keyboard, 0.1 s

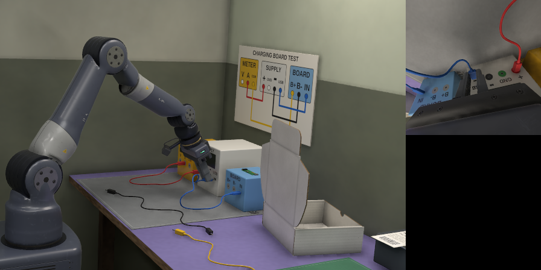R 38 501 1902, 39 90 20, -47 1 89, 16. Base. Camera 1369, 1 19 98, 100 -6 0

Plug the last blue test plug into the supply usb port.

> d3 w3 x16
